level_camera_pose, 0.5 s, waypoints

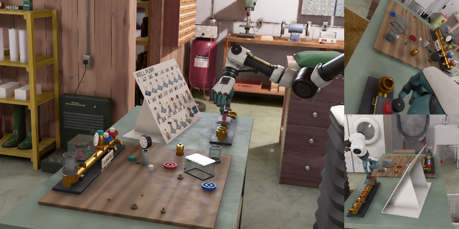R 237 482 1745, 0 100 0, -51 0 -86, 15, tips 15 26 124, 15 68 125, 7 43 74, -10 40 65, -22 39 59. Base. Camera 1482, 1 28 96, 100 -4 0
R559620686500600500449500414015t500500500i500500500m500500500r500500500l500500500 B500500500

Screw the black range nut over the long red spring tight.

R559620686500600500472500404015
